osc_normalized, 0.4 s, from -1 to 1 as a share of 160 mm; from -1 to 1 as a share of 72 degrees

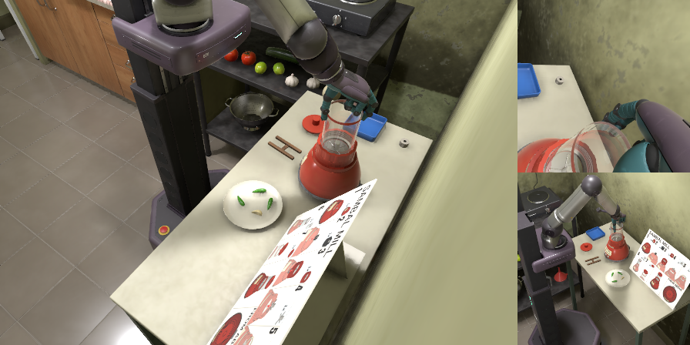R 497 64 248, 0 0 -100, 73 68 0, 75, tips 14 1 124, 24 91 125, 6 91 125, -10 42 56, -22 42 51. Base. Camera 738 -569 803, -40 51 -77, 79 62 0

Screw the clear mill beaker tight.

[0.002, 0.002, -0.004, 0.000, 0.005, -0.425, -0.26, 0.000, 0.000, 0.000, 0.000, 0.000, 0.000, 0.000, 0.000, 0.000, 0.000, 0.000, 0.000, 0.000, 0.000, 0.000, 0.000, 0.000, 0.000]
